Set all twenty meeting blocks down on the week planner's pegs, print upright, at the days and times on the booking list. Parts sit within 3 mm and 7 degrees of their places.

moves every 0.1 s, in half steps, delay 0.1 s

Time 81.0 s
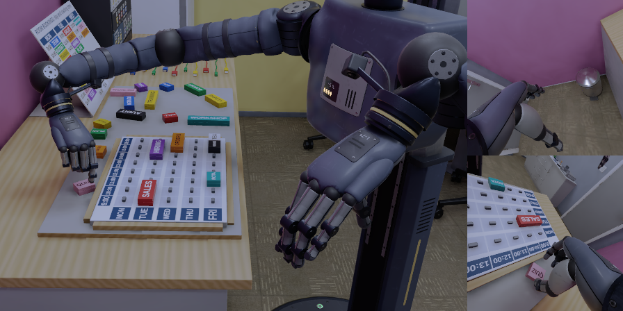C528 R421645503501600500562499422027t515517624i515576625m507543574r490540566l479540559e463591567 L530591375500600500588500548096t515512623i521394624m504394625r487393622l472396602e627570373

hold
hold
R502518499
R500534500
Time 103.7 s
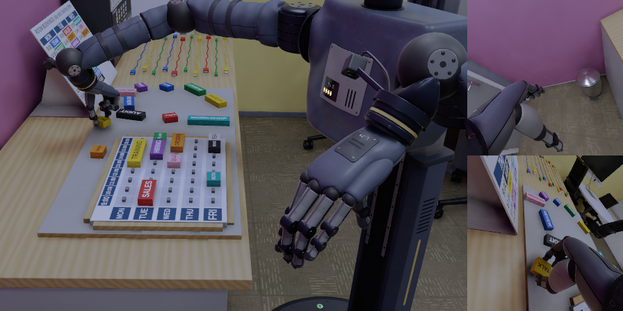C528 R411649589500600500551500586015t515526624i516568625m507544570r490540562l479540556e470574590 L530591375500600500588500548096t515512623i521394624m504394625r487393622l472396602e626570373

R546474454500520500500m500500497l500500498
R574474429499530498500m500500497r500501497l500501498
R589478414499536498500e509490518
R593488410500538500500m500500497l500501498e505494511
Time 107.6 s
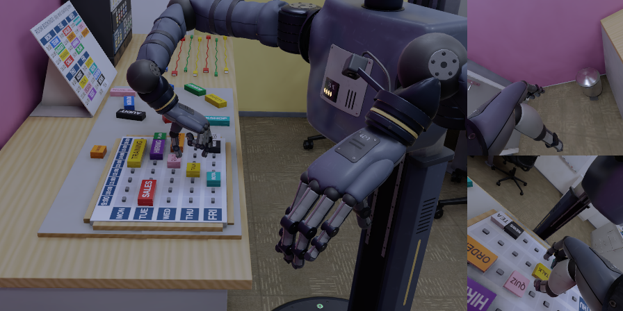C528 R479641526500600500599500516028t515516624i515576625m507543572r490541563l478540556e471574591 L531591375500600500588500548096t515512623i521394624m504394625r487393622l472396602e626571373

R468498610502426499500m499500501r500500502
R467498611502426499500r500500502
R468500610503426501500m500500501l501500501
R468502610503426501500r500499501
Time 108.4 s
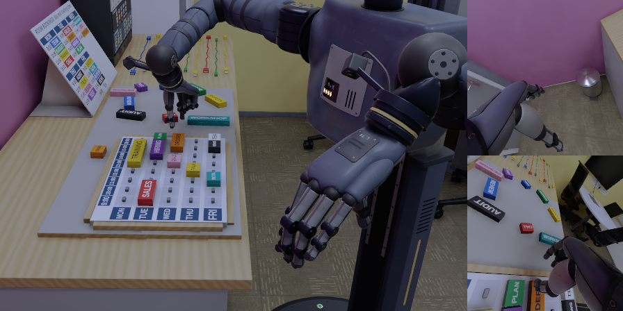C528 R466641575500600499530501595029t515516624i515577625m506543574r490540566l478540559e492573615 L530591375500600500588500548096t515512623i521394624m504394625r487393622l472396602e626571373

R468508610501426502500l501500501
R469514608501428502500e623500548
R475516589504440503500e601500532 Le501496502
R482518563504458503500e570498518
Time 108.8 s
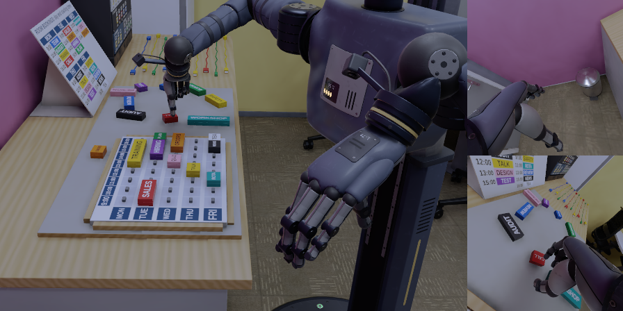C528 R460643599501600499477501597029t515516624i515577625m506543574r490540566l479540559e518573627 L531591376500600500588500548096t515512623i521394624m504394625r487393622l472396602e626571373

R489514532501478502500
R496506509501492502500
hold
R500500500
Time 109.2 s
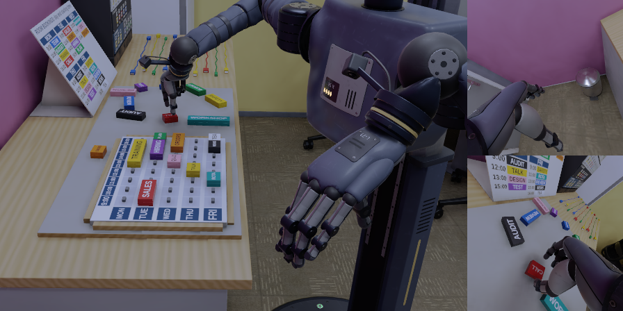C528 R458645604500600500463500593029t515516624i515577625m506543574r490540566l479540559e527573630 L530591375500600500588500548096t515512623i521394624m504394625r487393622l472396602e626570373

R500502500
R500516500
R500530500
R500530500
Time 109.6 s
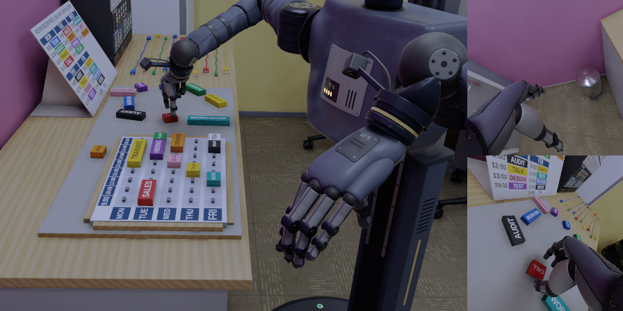C528 R458648604500600500463500593029t515516624i515577625m506543574r490540566l479540559e527573629 L531591375500600500588500548096t515512623i521394624m504394625r487393622l472396602e626570373

R500524500
R500512500
R500504500
hold
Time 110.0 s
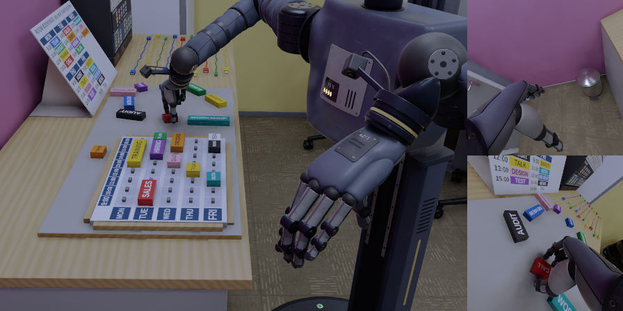C528 R458652604500600500463500593029t515516624i515577625m506543574r490540566l479540559e524572629 L531591375500600500588500548096t515512623i521394624m504394625r487393622l472396602e626570373

hold
Rt501504500i500496500
Rt501512500i500488500
Rt500512500i500488500
Rt500502500i500498500
Rt500505498i501494498m500500498r500501498l500500499
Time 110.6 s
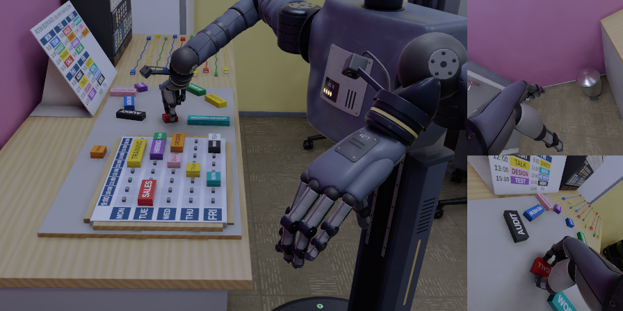C528 R458652604500600500463500593017t515524625i515569626m506543574r490540566l479540559e524572629 L531591375500600500588500548096t515512623i521394624m504394625r487393622l472396602e626570373

Rt501511497i502489497m500500497r500500497l500500497
R500496500t501514497i501487497m500500497r500500497
R500476500i501487497m500500497r500500497l501500497
R501456497500502500500t501513497m500500497r500500497
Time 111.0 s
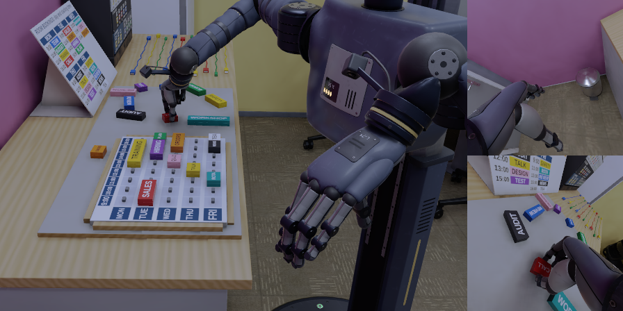C528 R458652604500600500463500593015t515525624i516567625m507544572r490540564l479540557e524572629 L530591375500600500588500548096t515512623i521394624m504394625r487393622l472396602e626570373

R498462487500514500500t501513497m500500497r500500497l501501498
R493480477500530500500m500500497r500500497l500500498
R485490456500554500500
R480492438500576500500m500500497r500501497l500500498
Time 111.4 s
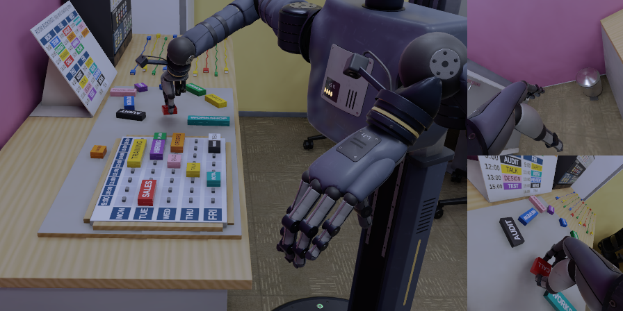C528 R457644602500600500474500596015t515526624i515567625m507544568r490540560l479540554e522572628 L531591375500600500588500548096t515512623i521394624m504394625r487393622l472396602e626570373

R479488432500584500500
R479484432499586498500m500500497l500501498
R481484431499586498500
R481486431499586498500m500501498r500501499l500501499e423490441 Le498500501
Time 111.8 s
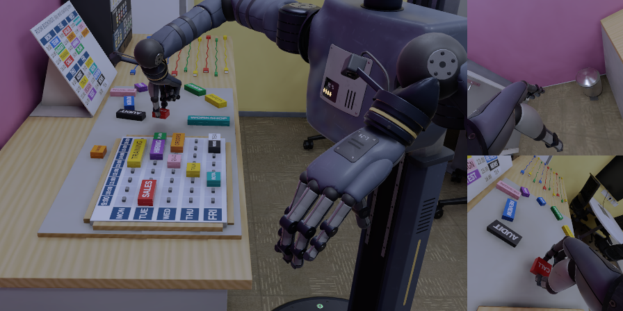C528 R453642588499600500534501594015t515526624i515567625m507544565r490541557l479540552e498573618 L530591375500600500588500548096t515512623i521394624m504394625r487393622l472396602e626570373

R479494432499586498500e436488445
R479498432500586500500
R481504431500586500500r499501499
R481506436498584501500
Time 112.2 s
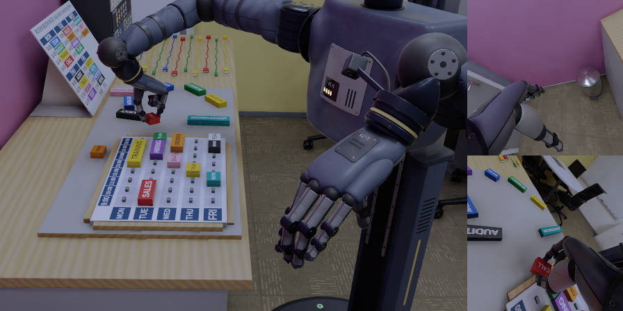C528 R448640573500600500584500554015t515526624i515567625m507545563r490542557l478541551e483571607 L530591375500600500588500548096t515512623i521394624m504394625r487393622l472396602e626570373

R485508449498568501500
R489510465498548501500
R493506481498526501500
R499502494
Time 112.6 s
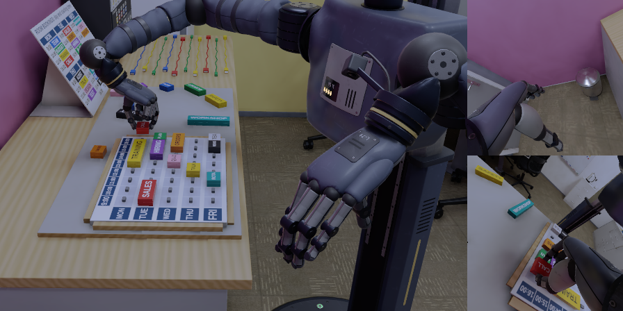C528 R445642561500600501600500506015t515526624i515567625m507545563r490542556l478541551e478572601 L530591375500600500588500548096t515512623i521394624m504394625r487393622l472396602e626570373

hold
hold
R499508503498500496500
R497516504499500494500
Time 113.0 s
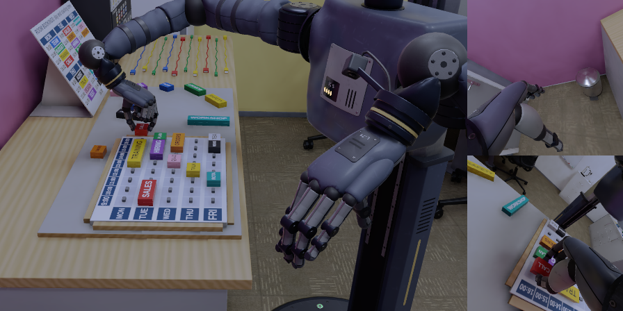C528 R444642560500600500600500502015t515526624i515567625m507545563r490542556l478541551e478573601 L531591375500600500588500548096t515512623i521394624m504394625r487393622l472396602e626570373

R496522502
R500524500499498498500
R500522500
R500516500
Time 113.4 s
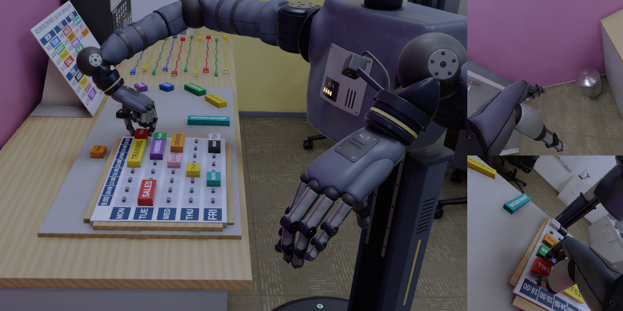C528 R444647561503600499600497502015t515526624i515567625m507545563r490542556l478541551e477574600 L530591375500600500588500548096t515512623i521394624m504394625r487393622l472396602e626570373

R500508500
R500502500
hold
hold
R500502500t500507499i501493499
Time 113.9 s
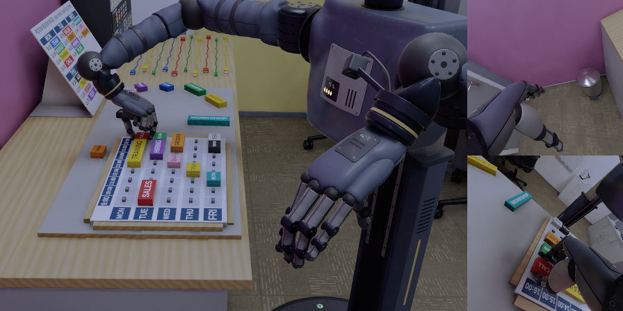C528 R444649561503600499600497503015t515526624i515567625m507545563r490542556l478541551e476575599 L531591375500600500588500548096t515512623i521394624m504394625r487393622l472396602e626570373

Rt501500500i500499500
Rt500498500i500501500
R500500500t500497500i500502500
R500492500t500497500i500503500
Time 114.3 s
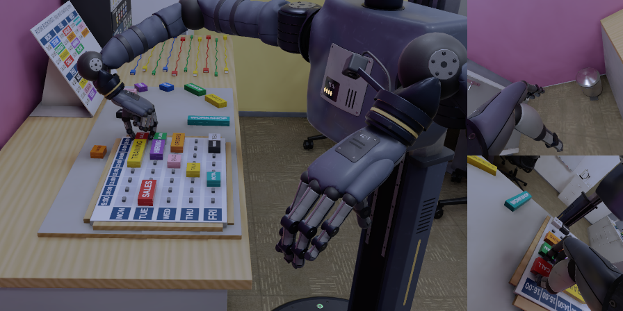C528 R444649561503600499600497503018t515524624i515569626m507545563r490542556l478541551e476575599 L531591375500600500588500548096t515512623i521394624m504394625r487393622l472396602e626570373

R500484500
R500474500t500499500i500502500m500500502r500499501l500499501
R499470503500498500500i500501500m500499506r500497503l501498503
R494474519500486500500i500501500r500499506l501498505
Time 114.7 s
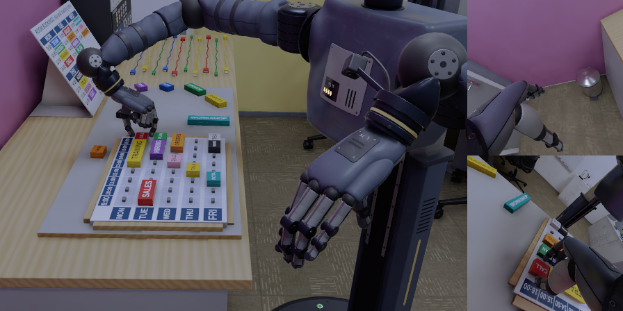C528 R444645561503600499600497503022t515522624i515572626m507545563r490542556l478541551e477574600 L530591375500600500588500548096t515512623i521394624m504394625r487393622l472396602e626570373

R487482540500470500500t500499500m500500506r500500505l500500504e502488504
R475490571501444502500m500500506r500500503l500500502e505488509
R466496596501422502500r500500502l500500502e512492514
R463498608501414502500r500500502e522496525
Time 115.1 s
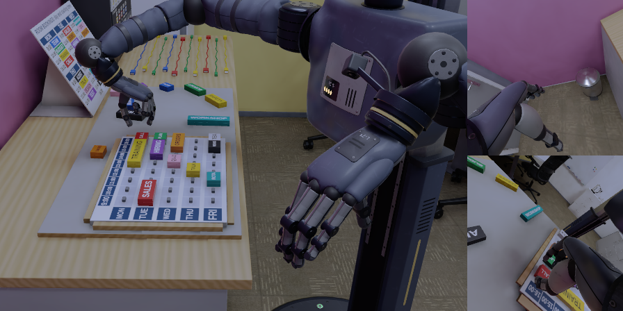C528 R441641570502600500596498527022t515521624i515573626m507544571r490540562l478540556e478572601 L530591375500600500588500548096t515512623i521394624m504394625r487393622l472396602e626570373

R462500611501412502500r500500502l500500502e532496536
R462506611501412502500r500500502
R464512606499414503500r500500502l501500501
R471518584501430502500l501500501
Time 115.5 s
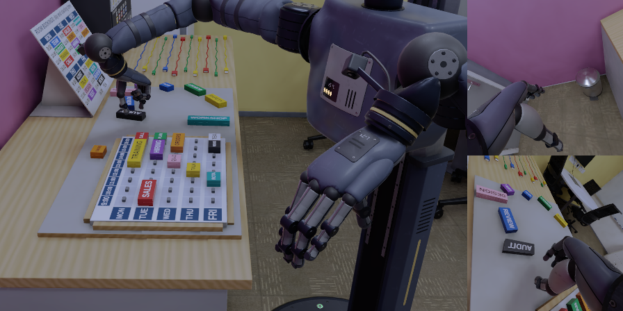C528 R433641594501600500560499580022t515521624i515573626m507544574r490540565l478539558e485571608 L530591375500600500588500548096t515512623i521394624m504394625r487393622l472396602e626571373

R479520560502450504500
R487514531502474504500
R496506509501492502500
hold
